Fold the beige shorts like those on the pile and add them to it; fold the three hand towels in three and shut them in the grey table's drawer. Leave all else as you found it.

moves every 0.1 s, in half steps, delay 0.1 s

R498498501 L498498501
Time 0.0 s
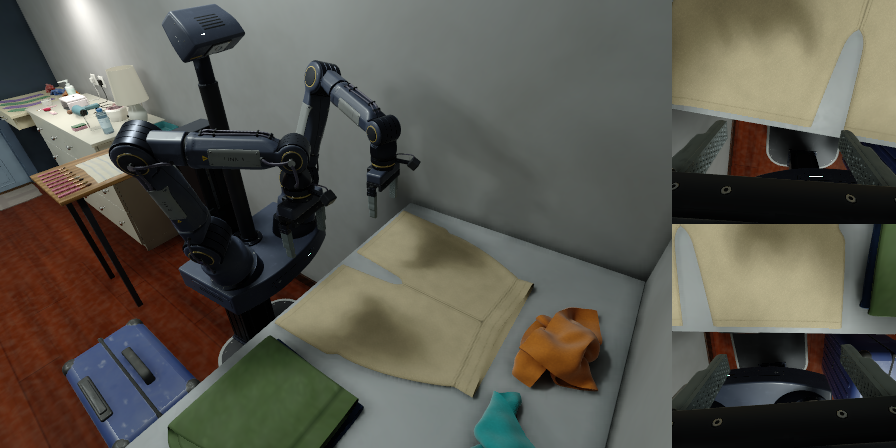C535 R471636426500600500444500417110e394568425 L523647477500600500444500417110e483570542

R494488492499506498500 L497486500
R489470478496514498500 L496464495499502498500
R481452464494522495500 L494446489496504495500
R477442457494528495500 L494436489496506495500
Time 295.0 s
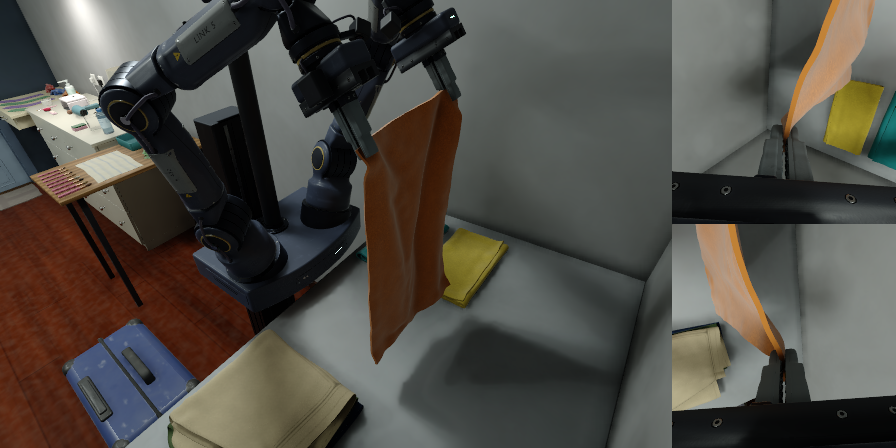C535 R505554366539586467566449445002e414538402 L547552415545586474434551555003e523542498

R457498535502500503500 L455498537502500503500
R457500535504500505500 L458498537504500505500
R459500536 L459500536
R464498535502500503500 L461500535502500503500
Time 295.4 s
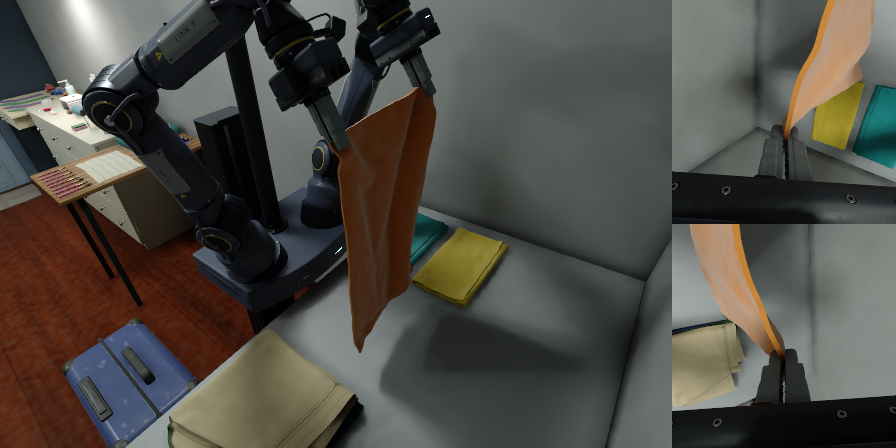C535 R495554374537587469567451444002e405539404 L536552423542587476433548556003e520540505

R467498533 L467500533
R478500521 L478498521
R492498509501500502500 L492498509501500502500
hold
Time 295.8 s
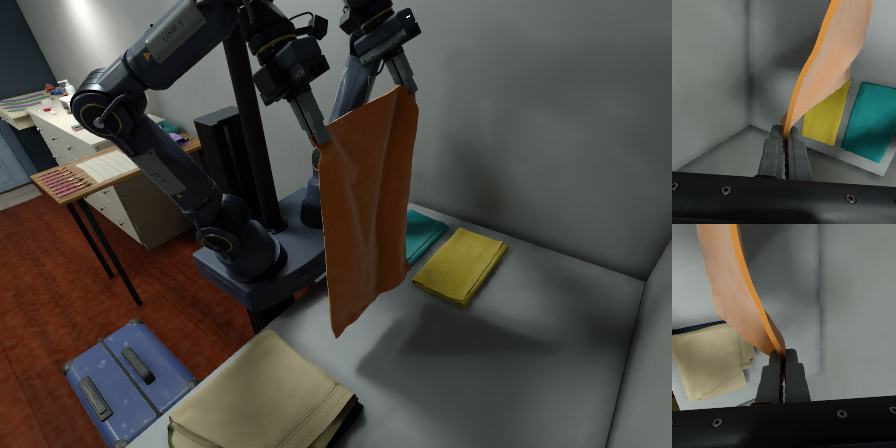C535 R490553380536588469567452443002e401540405 L531552429542588476433548557003e518540509

hold
hold
R497500502
hold
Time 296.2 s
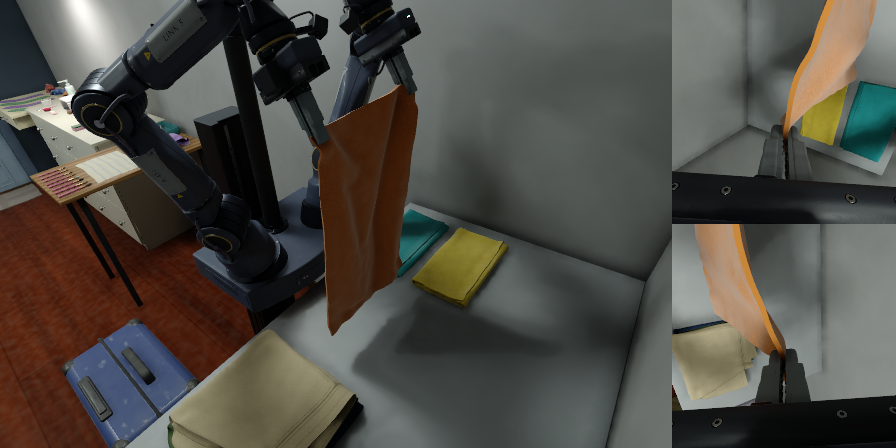C535 R490553379536588470567453443002e401540405 L531553428541588477432547557003e518540509

L498500504
hold
hold
hold
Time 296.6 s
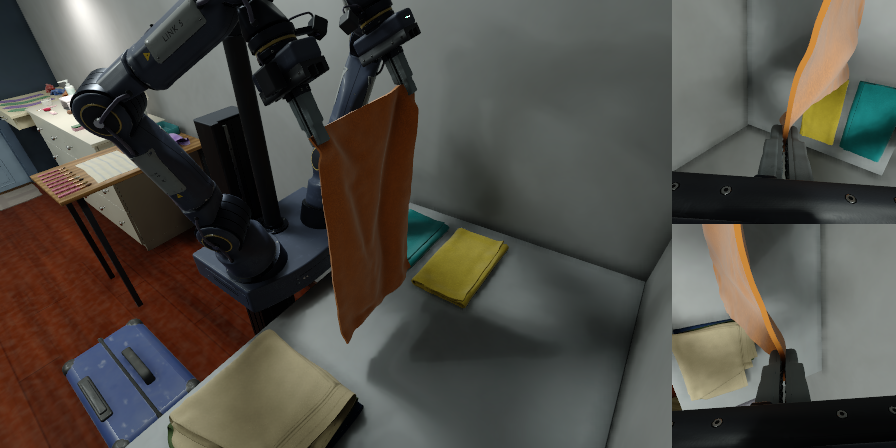C535 R490554379536588470567453443002e401540405 L531553428541588476432547557003e518540509

hold
hold
hold
hold
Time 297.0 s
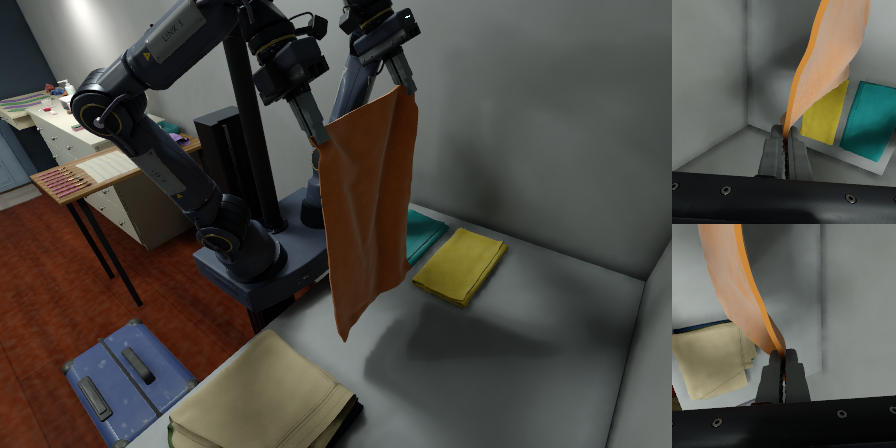C535 R490554379536588470567453443002e401540405 L531553428541588477432547557003e518540509

hold
hold
hold
hold
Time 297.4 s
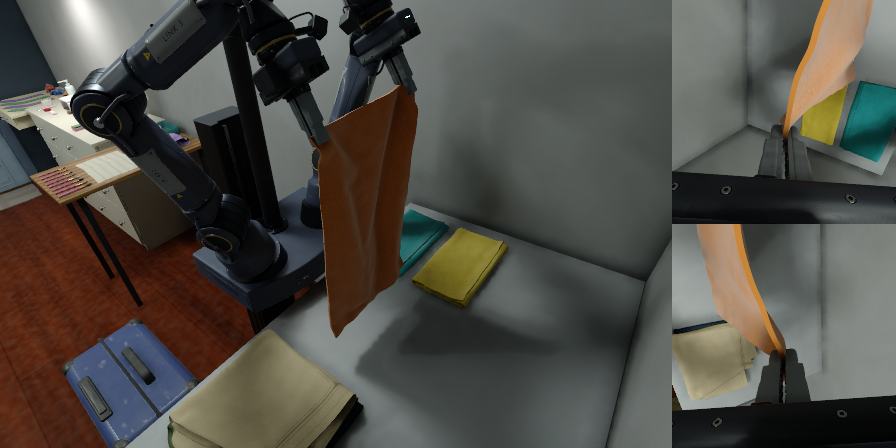C535 R490554379536588470567453443002e401540405 L531553428541588477432547557003e518540509

hold
hold
hold
hold
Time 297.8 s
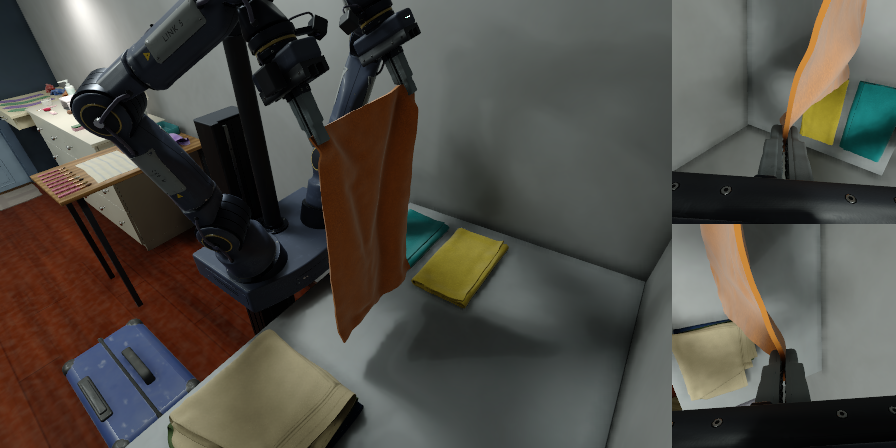C535 R490554379536588470567453443002e401540405 L531553428541588477432547557003e518540509

hold
hold
hold
hold
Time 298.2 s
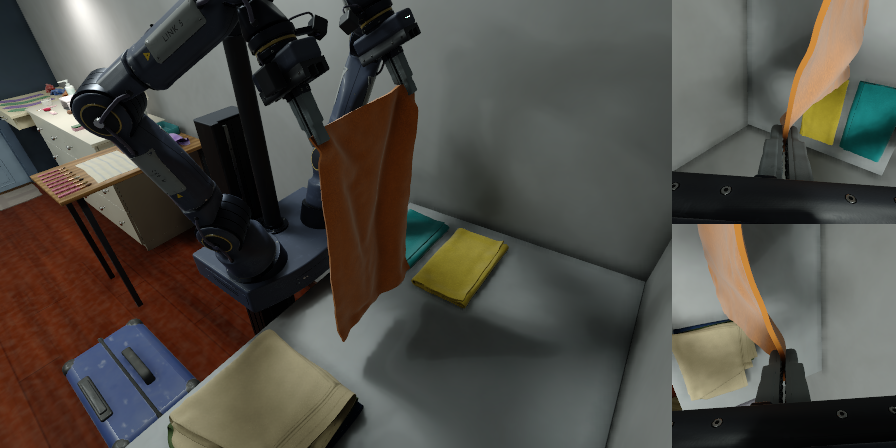C535 R490554379536588470567453443002e401540405 L531553428541588477432547557003e518540509

hold
hold
hold
hold
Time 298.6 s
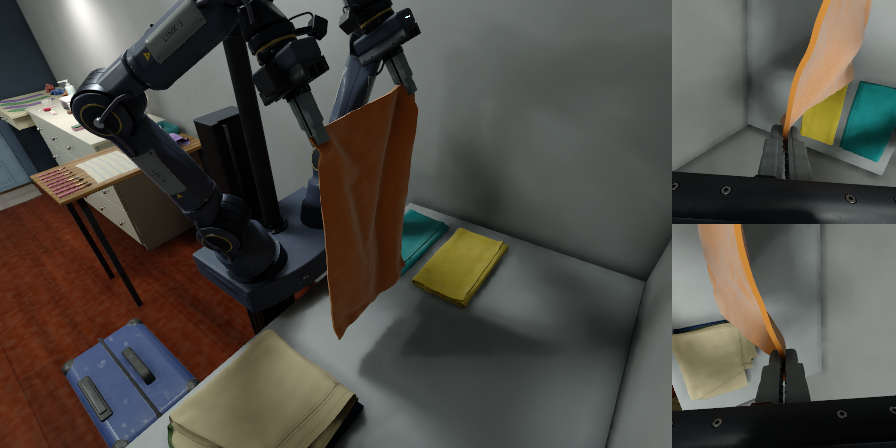C535 R490554379536588470567453443002e401540405 L531553428541588477432547557003e518540509

hold
hold
hold
hold
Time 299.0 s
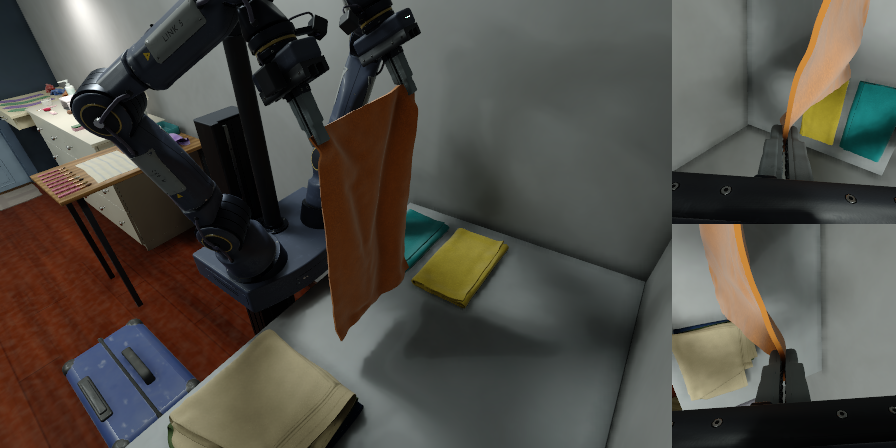C535 R490554379536588470567453443002e401540405 L531553428541588477432547557003e518540509

hold
hold
hold
hold
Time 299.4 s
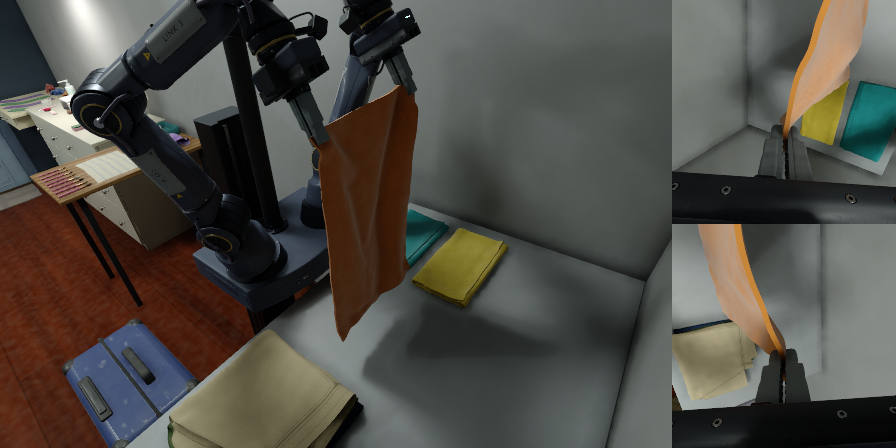C535 R490554379536588470567453443002e401540405 L531553428541588477432547557003e518540509

hold
hold
hold
hold
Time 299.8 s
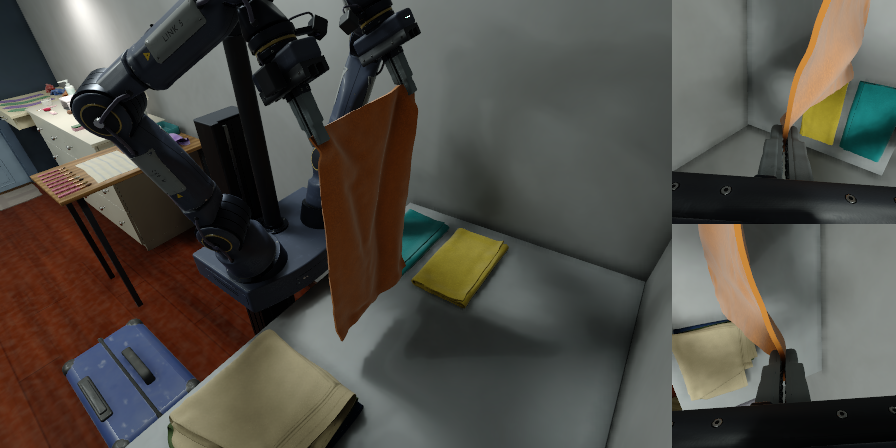C535 R490554379536588470567453443002e401540405 L531553428541588477432547557003e518540509

hold
R484498515501500502500 L484498515501500502500
R471500527502500503500 L471500527
R461500535 L461502535502500503500
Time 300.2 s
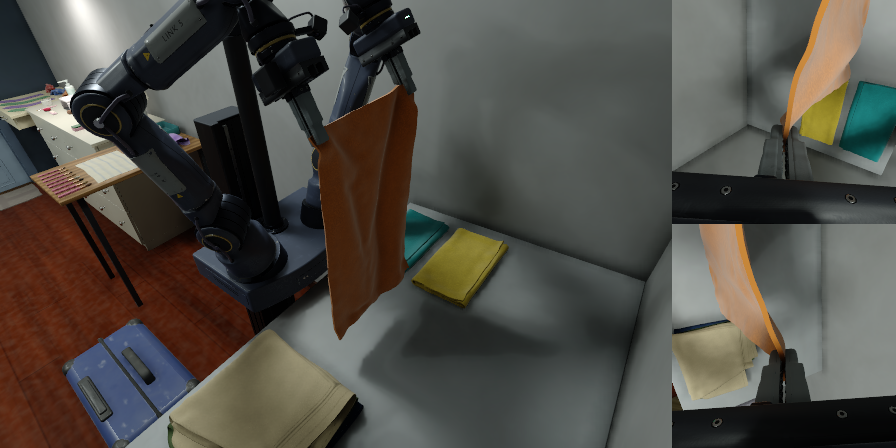C535 R489554380535589470568453443002e400540405 L530553429541588477432547557003e518540510

R458502537502500503500 L459502536
R457504535504500505500 L458504537504500505500
R457506535504500505500 L456508538504500505500
R453508541504500505500 L453510541505500506500
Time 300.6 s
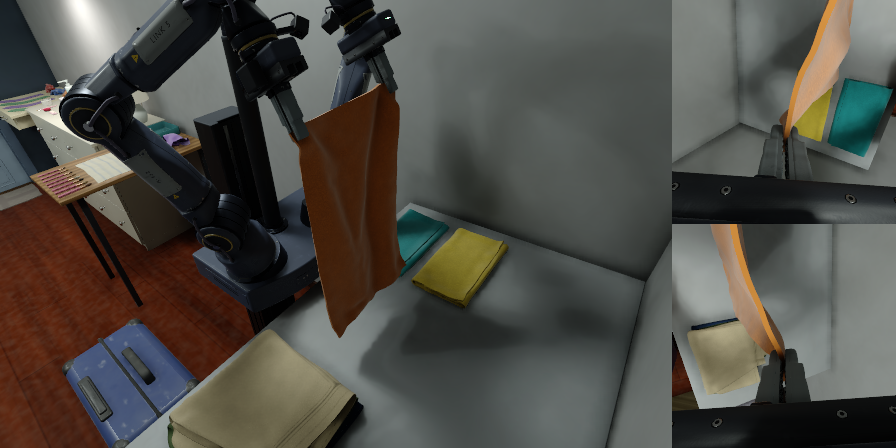C535 R479554388533590471569456442002e392543406 L521554437539589478431544558003e513539517

R448512547506500505500 L447512545505500506500
R445518549506500505500 L443518548506500505500
R443526548505500506500 L443526548506500505500
R455536537506500508500 L455536537506500508500
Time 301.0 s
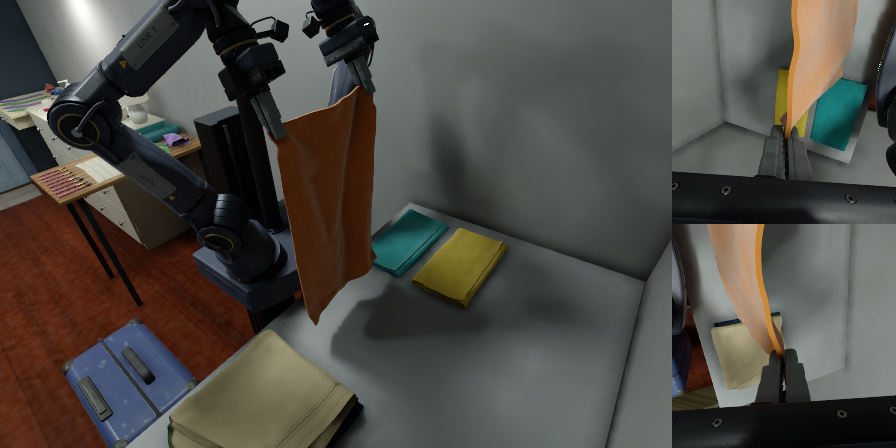C535 R468558398531592474570460441002e384547407 L509557447536591482430540559003e507539525

R474544522506498508500 L473546523506500508500
R496556505505498506500 L496556505
R516562491 L514562489502500503500
R534552472 L537552472
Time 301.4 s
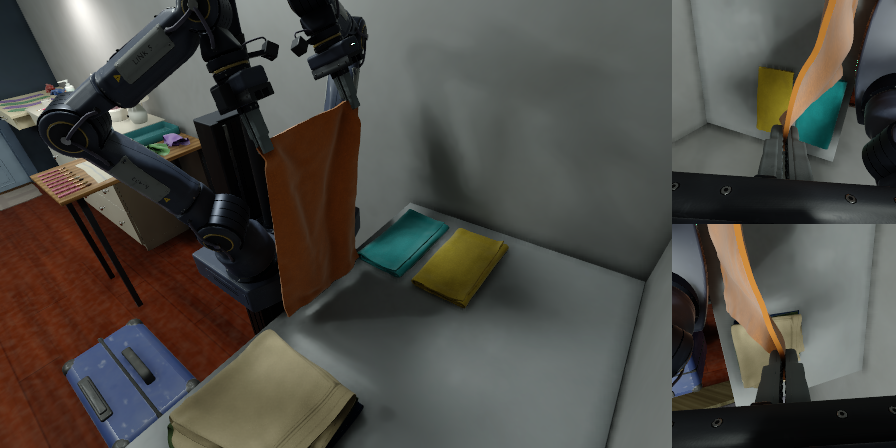C535 R464569401527594478572465440002e379549408 L505568450533593485428535560003e503540530

R550540457 L551540459
R557536452 L557536452
R556538455 L556536455
R552540456 L553540457
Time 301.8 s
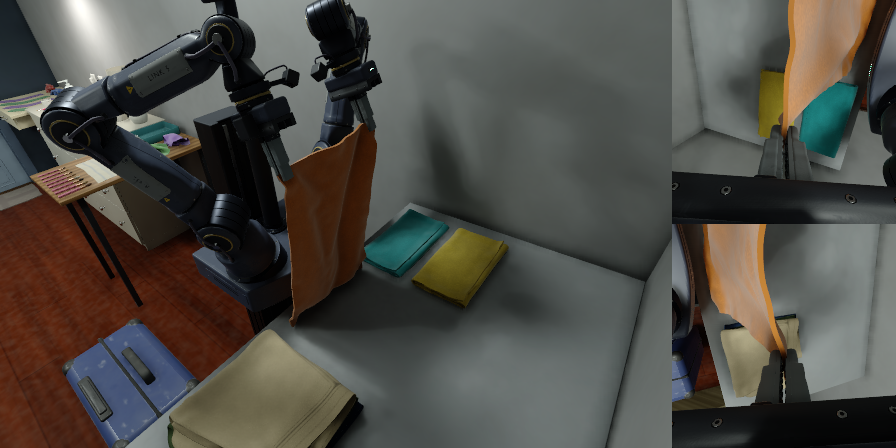C535 R475578392526594478572466440002e386545408 L516577441532594485428534561003e508539525

R549538458499502498500 L550540460497500500500
R548542461 L547542459
R548544461498500497500 L548544461499500498500
R544546462 L545546463498500497500
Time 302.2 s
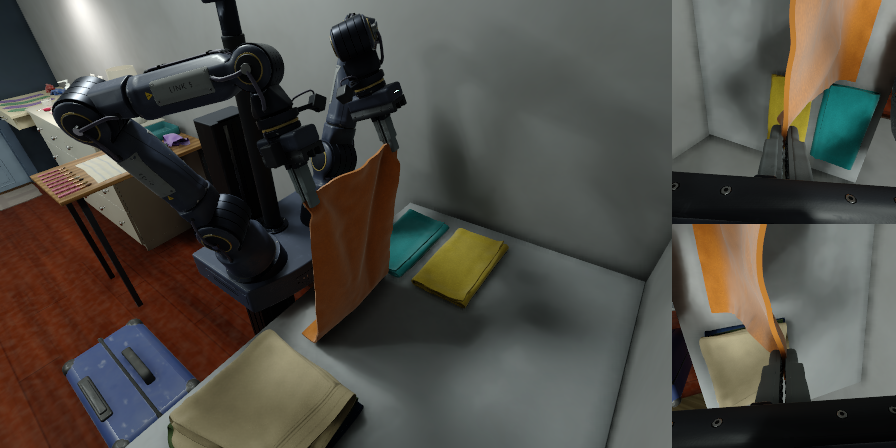C535 R484586385526594478572465439002e392543407 L525585433532593484428535560003e512539520

R542542466498500497500 L540544467
R539544468498500497500 L539544468498500497500
R539544468 L539544468
R535544471498500497500 L535544471499500498500e532510473
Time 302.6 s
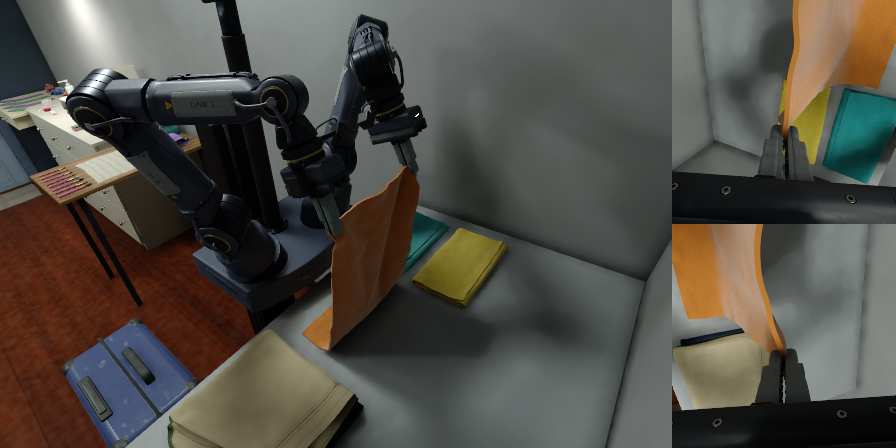C535 R494596377528593476571463440002e400540405 L535595426534593483429537560003e518540514

R534542472 L532544473496500498500e531510474
R529542475 L529542475
R527540477499500498500 L527540477
R526540478498500497500 L526540478499500498500
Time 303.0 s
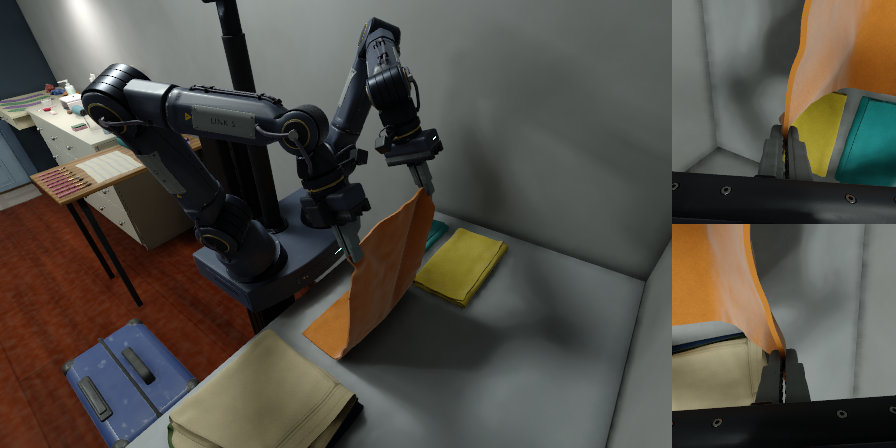C535 R501605370529592475571462440002e409539403 L542605419535592482429539559003e524542508

R523538480 L524536479
R521534484499500498500 L521534484499502498500
R518530487499500498500 L519532486499500498500
R510518493 L511518492499500498500
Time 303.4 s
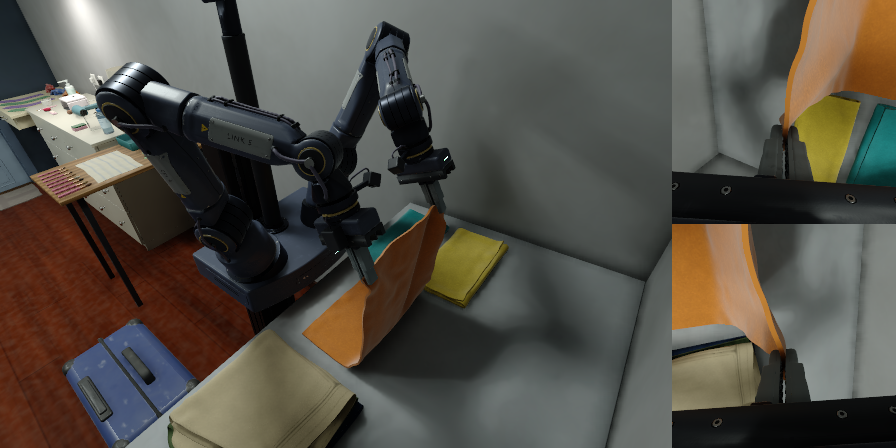C535 R507614365530592474570460441002e416538401 L548613414536591481430540559003e528544502

hold
R498498501
hold
hold
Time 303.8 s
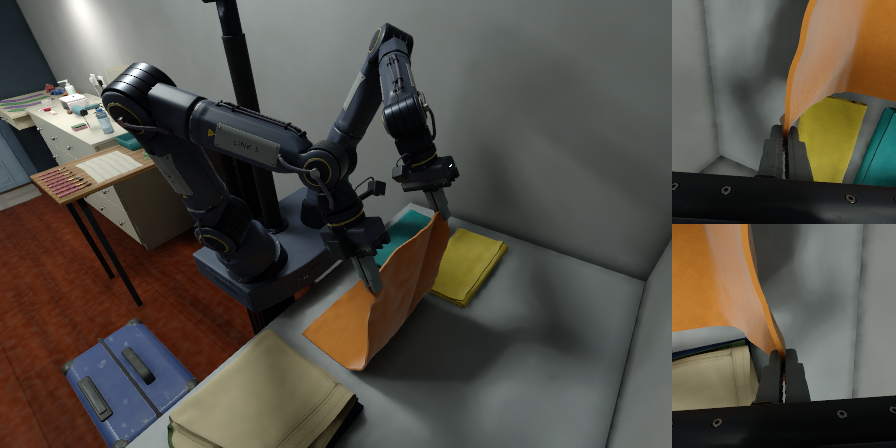C535 R508616364531591474570460441002e418539400 L549615413537591481430541559003e530545501

hold
R500498503
L498500501
hold
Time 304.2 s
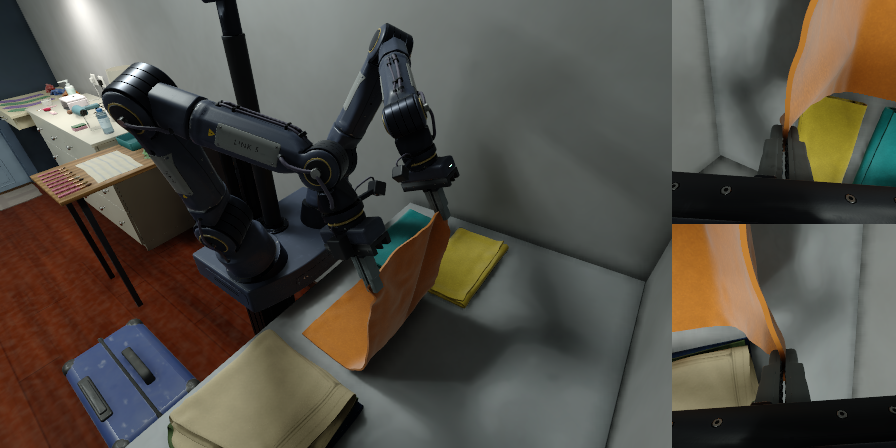C535 R508616364531591474570460441002e418539400 L549615413537591481430541559003e530545501

hold
L500498503
hold
hold
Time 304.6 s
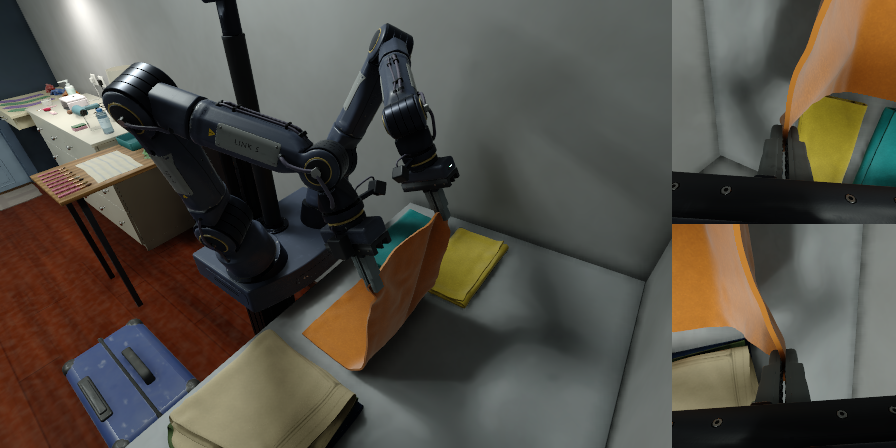C535 R508616364531591474570460441002e418539400 L549616413537591481430541559003e530545501

L498498501
hold
hold
hold
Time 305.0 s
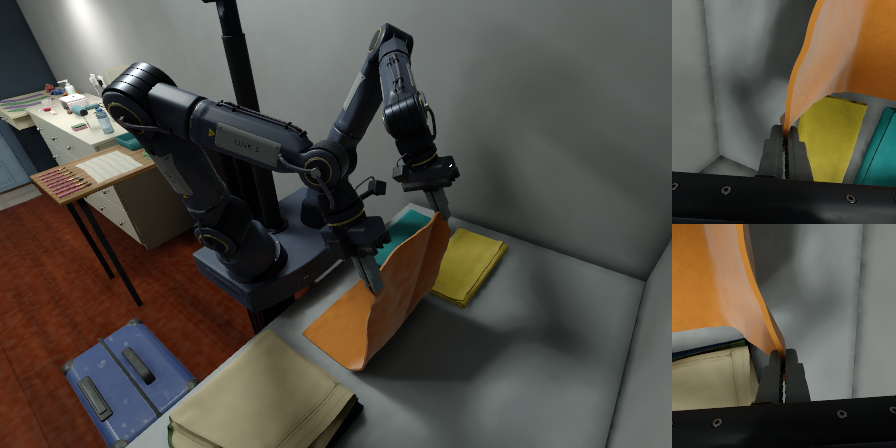C535 R508616364531591474570460441002e418539400 L549616413537591481430541559003e530545501

hold
hold
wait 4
R500500500 L500500500
R506510495 L507510492
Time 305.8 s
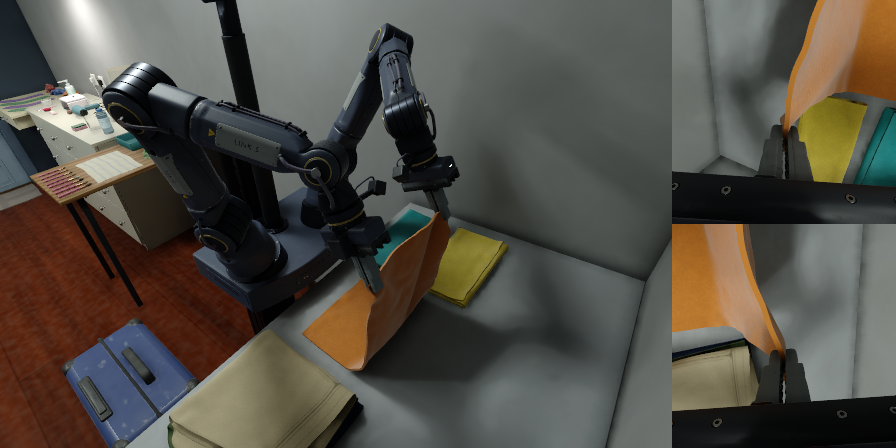C535 R508616364531591474570460441002e418539400 L549616413537591481430541559003e530545501

R513520488 L516520485498502501500
R517526482500502500500 L522526479
R516530481 L523528477498502501500
R516532481499502498500 L520532477497504500500
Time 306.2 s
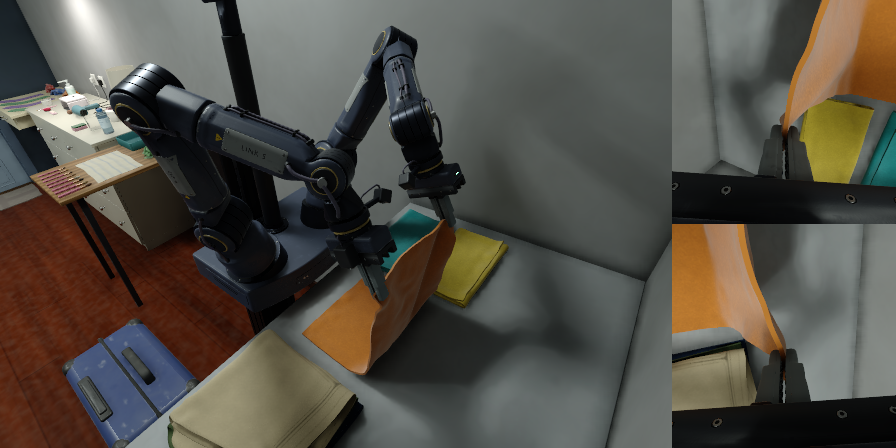C535 R511621361531592474570460440002e424539398 L553620409536591480430540559003e533548496

R518536481 L523536477
R521538482500502500500 L525540476498504501500
R522542479500502500500 L525542476
R522548479500502500500 L526548478498502501500
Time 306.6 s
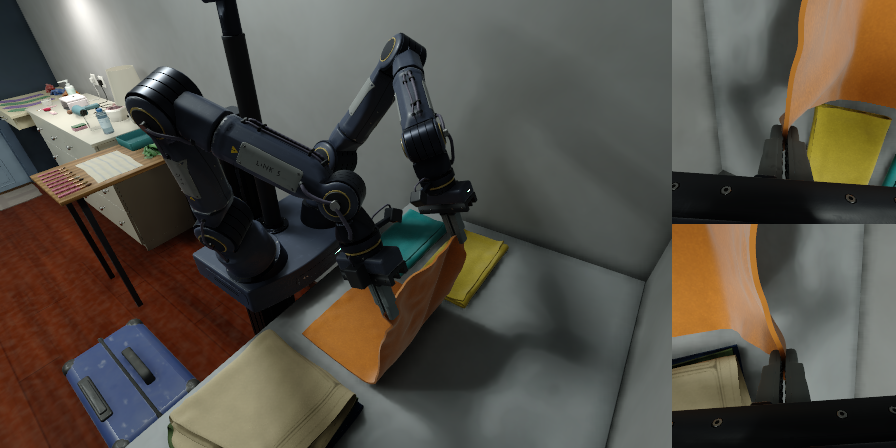C535 R515628357531591473569459440002e430540396 L558627405535591478432541561003e537550492

R522552479 L523550477498502501500
R523554477 L525554476
R523556477 L526556478e529536468
R520558483 L520558483
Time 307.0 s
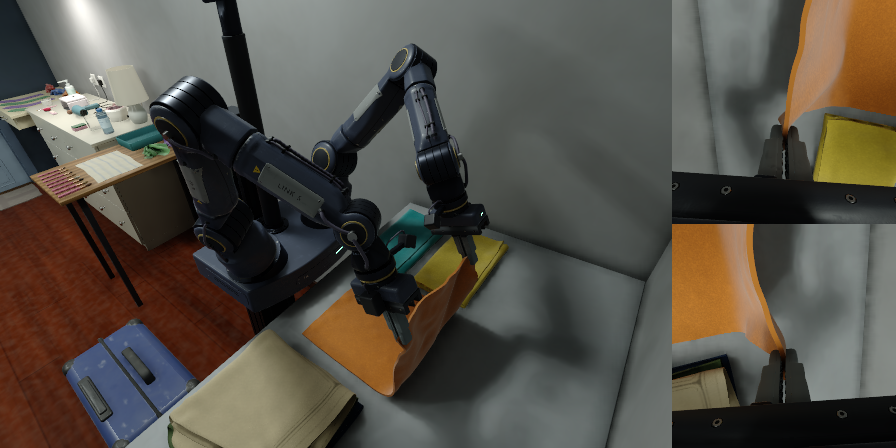C535 R521641351530591473568460439002e443545390 L564640399534591477432540561003e544558484

R511556492500502500500 L511558492
R495552506501502502500 L492554506501502502500
R477548520504500505500 L474550522504500505500
R464546532505500506500 L462548536505500506500
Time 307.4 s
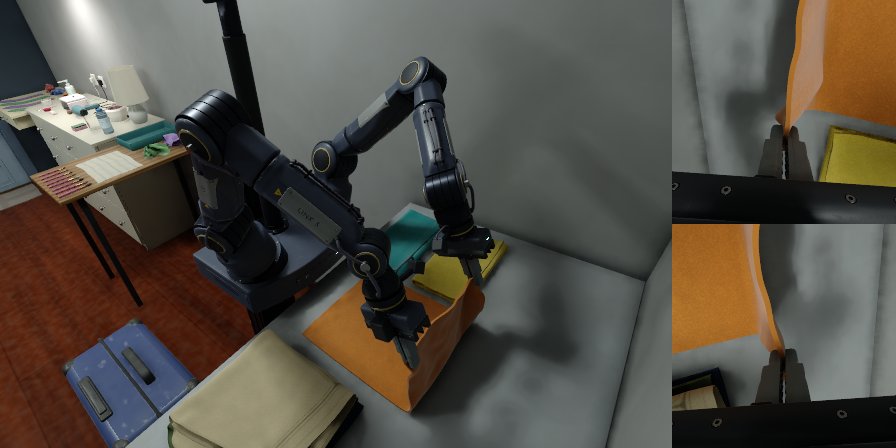C535 R523652350529592473568460439002e449548388 L566651397533592477432540561003e546562481

R458546537506500505500 L457548540505500506500
R462546536506500505500 L461546537505500506500
R469546531504500505500 L463548531
R471546527502500503500 L468548527504500502500
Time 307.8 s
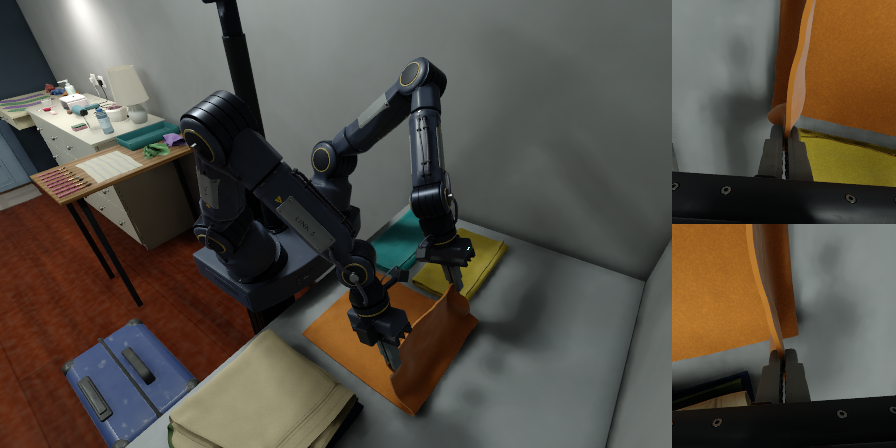C535 R515662357526594477570465437002e450548388 L558662405529594480430535562003e546562480

R472544526502500503500 L471546527504500502500e509514488
R474542525502500503500 L472542526502502503500
R475540524502500503500 L474540525504500505500
R474536522502500503500 L475536524
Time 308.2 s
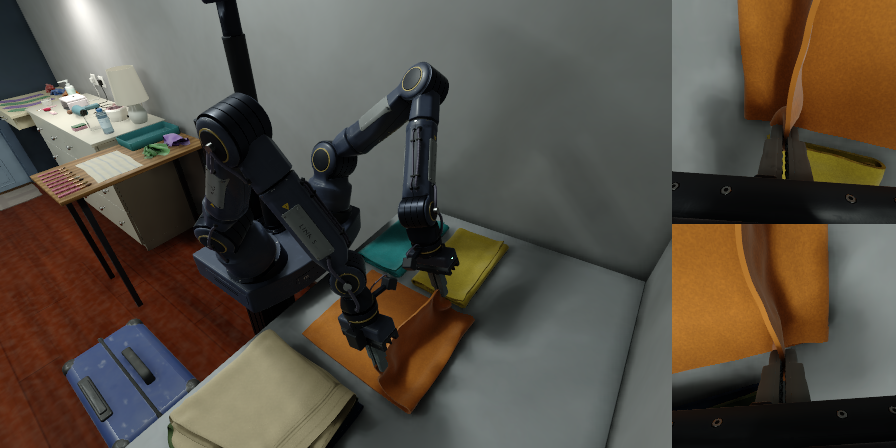C535 R510672362524595479571468437002e456550390 L552672410528594482430533563003e547564478

R476534521502500503500 L476536521504500505500
R479530518504500505500 L477532520504502505500
R480526517505500504500 L482526519504500505500
R488514511 L487516512
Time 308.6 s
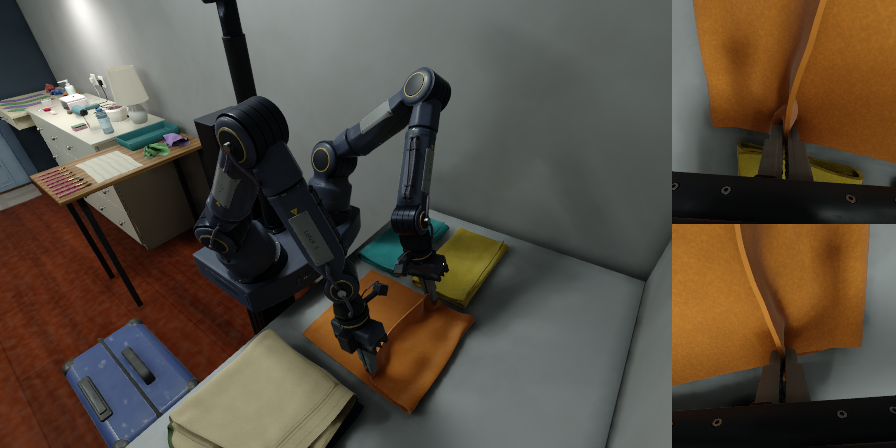C535 R504680367521596481571472436002e462553391 L547680415525596485429529564003e548567475

R495504506501500502500
hold
hold
hold
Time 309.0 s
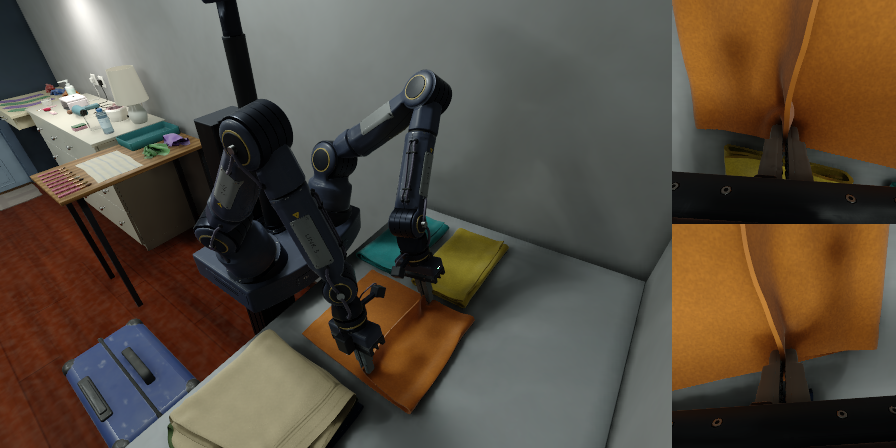C535 R503681368520596482572473436002e463553391 L546682416524596485428528564003e548567474

R492498506
R484498512 L497498502
R481498514
R481498512 L495498504
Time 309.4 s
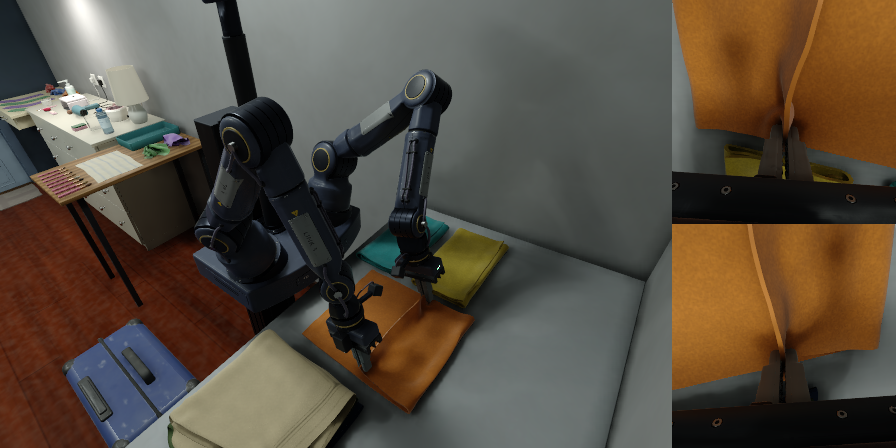C535 R502681369520596482572473436002e463552392 L545682416524596485428528564003e548567474

R489498508
R495498504
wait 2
L498500501
R495498504500500500523 L496498505500500500523
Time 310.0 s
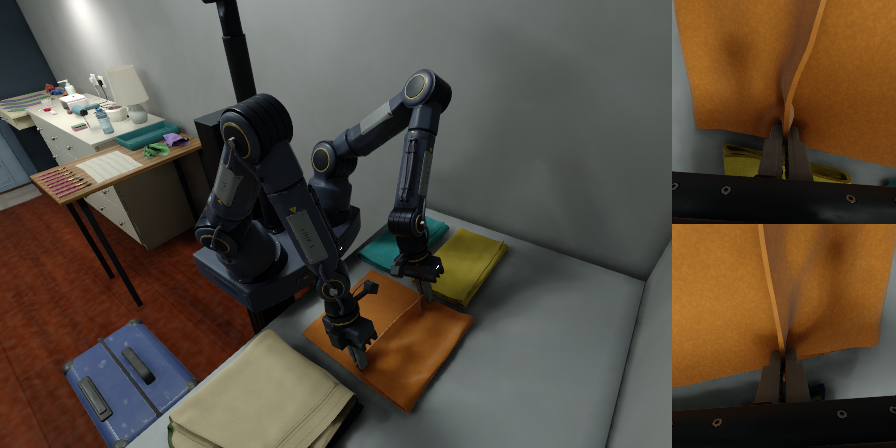C535 R500681370520596482572473436002e463551394 L545681416524596485428528564003e548567474

R490496507 L492496509501500502500
R487496512501500502529 L485494514504500502529
R484496515502500503500 L480496517504500502500
R480498517504500505532 L479496518502500503517
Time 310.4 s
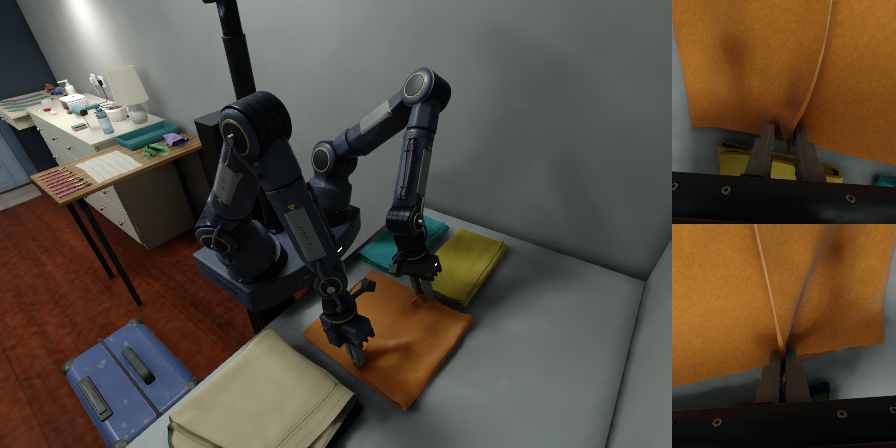C535 R498681372520596482572473436007e462551395 L543681418523596487428526564025e548566475

R479498518504500505500 L480496517502500503500
R480498517504500502507 L480496517502500503500
R482496516504500502500 L480496517502500503500
R482494516502500503500 L480494517502500503504
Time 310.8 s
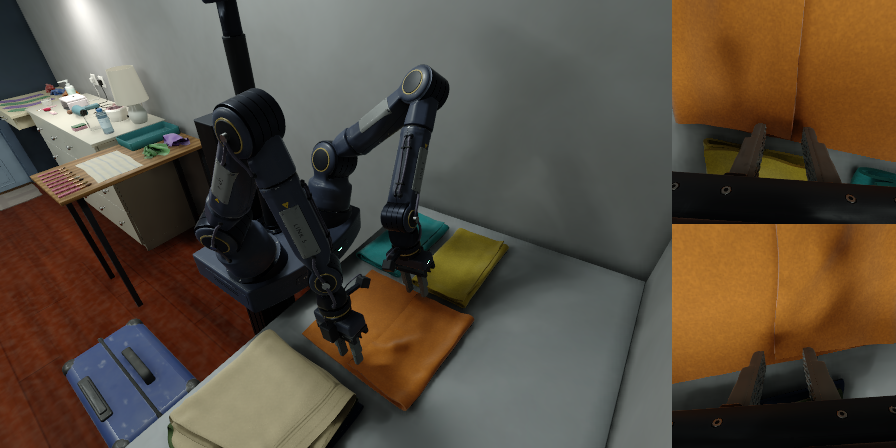C535 R494680375517597485572477435036e460549395 L539680421521597488428523565035e547565476

R485492516502500503500 L482492516502500503500
R486488515502500503504 L484490515502500503500
R485486514502500503500 L484488515502500503500
R486484515502500503500 L482484513502500503503
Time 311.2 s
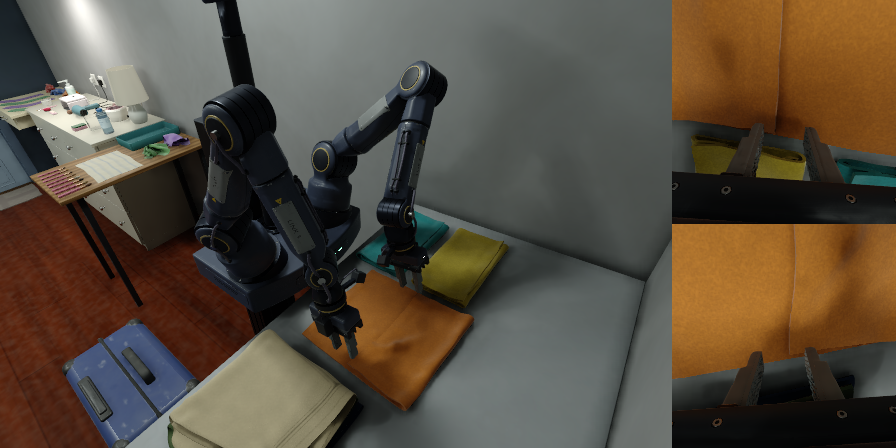C535 R491678378515598487573480435040e456548395 L536679425519598490427520565039e546563478

R488482514502500503500 L484482515504500502500
R490486510502500503500 L488484511504500502500
hold
hold
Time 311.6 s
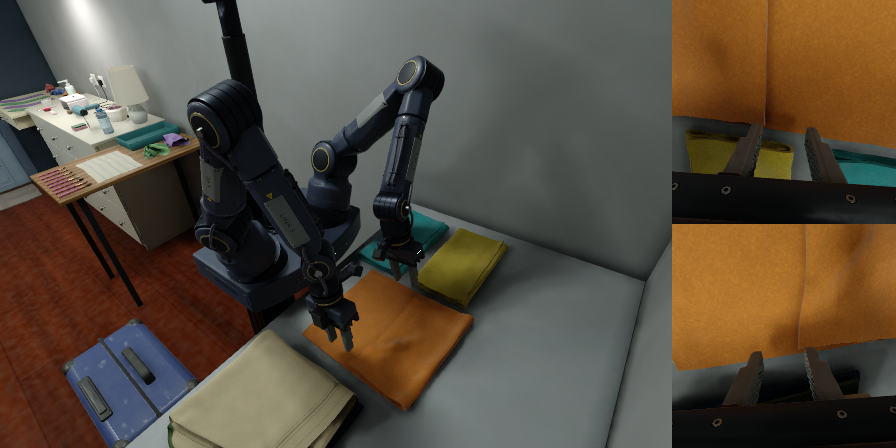C535 R489675380513598488573483434040e451546395 L533675427517598492427518566042e545561480

hold
R487484512501500502504 L484486515500500503503
R475472524505500504506 L471472527500502507505
R467470530505500504500e456482508 L465470534500502510500
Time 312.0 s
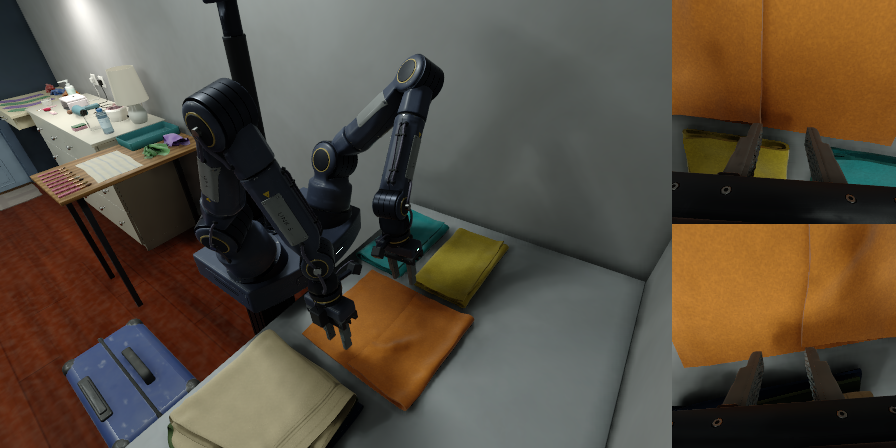C535 R488673382512599489574484434040e449545395 L531674428515599493427516566043e544560481

R466478528504500505508 L464478532500500510500
R467486530505500506500 L464488532502500509500e498490524
R469494531505500506500 L464494532502500506500e498494517
R467504533504500505500 L464502532502500506500
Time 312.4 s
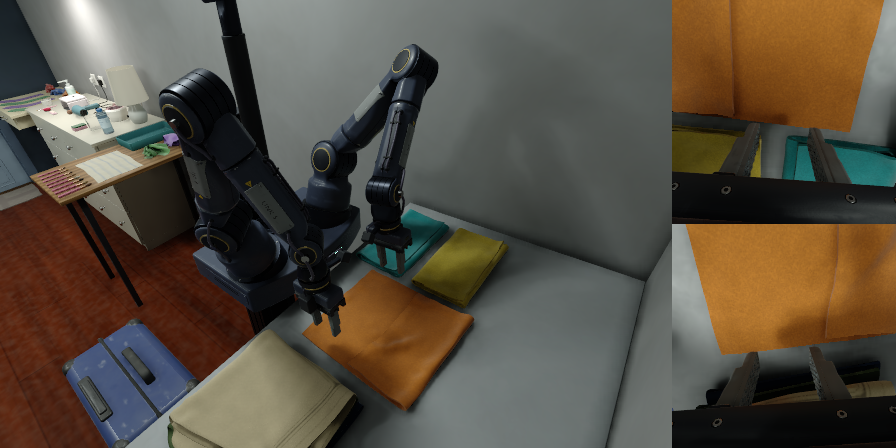C535 R481669388508599493574489434048e441542397 L524670435509599493426511566047e543556488

R465510534502500503500 L461510532
R465516534502500503500 L461518532502500503500
R467520533 L465520529504500502500
R478514521503500500500 L479514518
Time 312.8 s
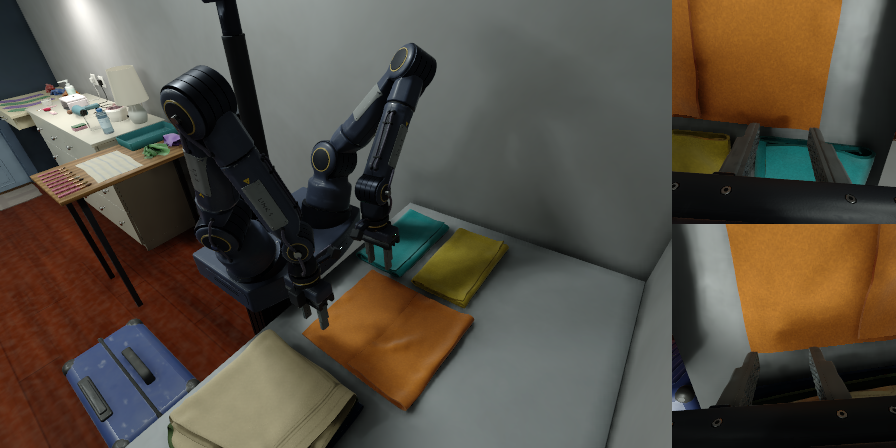C535 R474672395506600495574492434048e441541399 L516673442506600495426508567047e541555488

L490504507501500502500
L497500502
hold
R498502501
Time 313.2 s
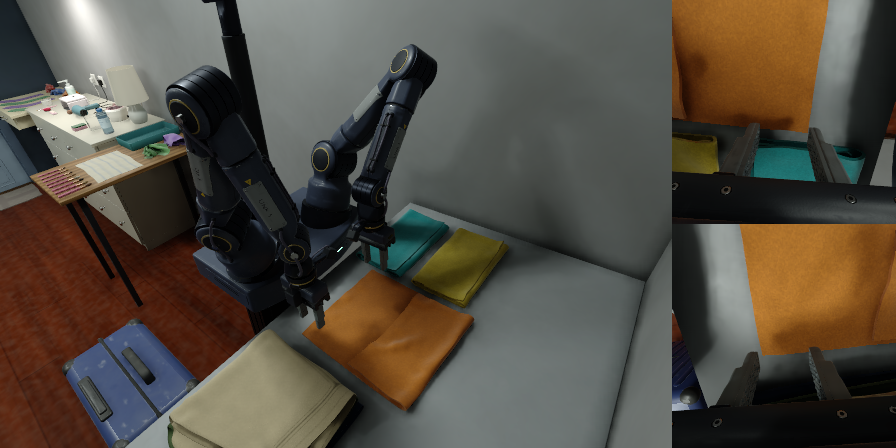C535 R472673396506600496574493433048e443541399 L514674443505600496426507567047e541555486

R497510502 L498510504
R496522505 L495522506
R496530505 L492530506
R496534505 L492534506
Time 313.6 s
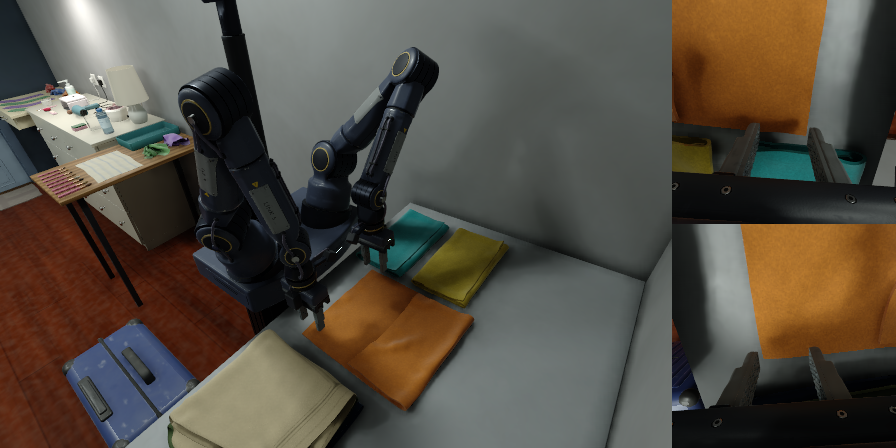C535 R472678397505600496574493433048e450543400 L514678444505600496426507567047e542557482

R497536502 L494536505
R498536501 L495534504
R498532501 L497532502
R498526501 L497526502
